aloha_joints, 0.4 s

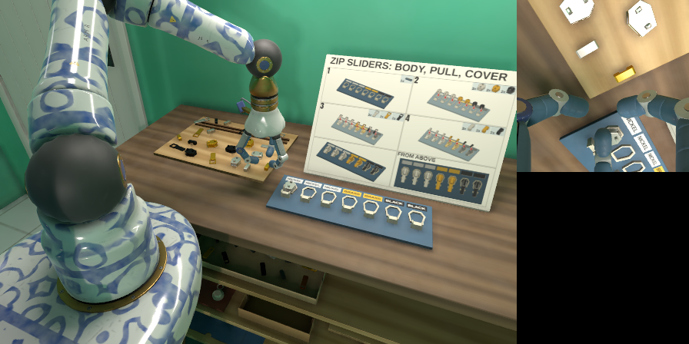R joints -41 55 -74 117 65 61 -6, 467 -91 55, 5 0 -100, 51 -86 2, 32, tips 0 -24 132, 21 12 132, -21 12 133. Torso joints 515. Base. Camera -166 -344 496, 76 33 -57, 39 -92 -2
[-0.712, 0.953, -1.285, 2.035, 1.134, 1.069, -0.102, 0.22, 0.000, -0.024, 0.132, 0.021, 0.012, 0.132, -0.021, 0.012, 0.133, 0.515, 0.000, 0.000, 0.000]

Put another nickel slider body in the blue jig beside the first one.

[-0.873, 1.001, -1.271, 1.952, 1.119, 1.118, 0.126, 0.23, 0.000, -0.024, 0.132, 0.021, 0.012, 0.132, -0.020, 0.012, 0.133, 0.516, 0.000, 0.000, 0.000]
